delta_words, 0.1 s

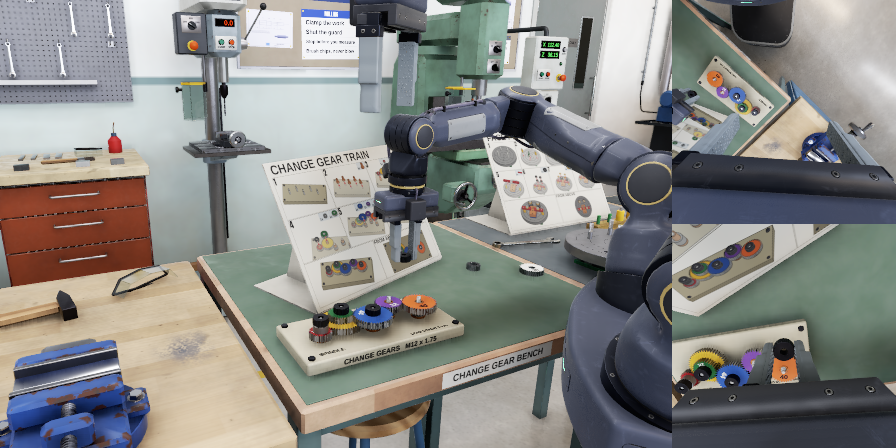R 131 333 917, 1 100 0, 93 -1 37, 25. L 61 32 601, 0 100 0, -42 0 -91, 110. Base. Camera 449, 0 29 96, 100 -1 0

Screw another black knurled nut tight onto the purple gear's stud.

R left 22 down 8 near 46 ccw 9 close 25 L right 0 tipaway 0 B500500500
